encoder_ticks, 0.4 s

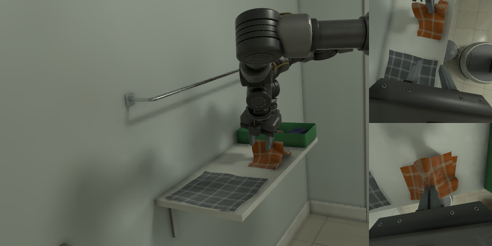R joints 86 -2 -105 55 -75 4 149, 602 -52 890, 0 0 -100, -2 -100 0, 3. L joints 99 36 -120 109 -36 -5 66, 550 150 955, 24 -42 -88, -97 -1 -26, 44. Torso joints 784. Base. Camera 41 1253 1339, 57 -79 -23, -82 -56 -12
3021,2028,853,2671,1192,2099,3740,3,3177,2456,685,3283,1636,1990,2802,44,784,0,0,2048

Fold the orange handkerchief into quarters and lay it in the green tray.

3063,2028,812,2696,1206,2156,3762,6,3178,2456,685,3283,1636,1991,2802,44,784,0,0,2048
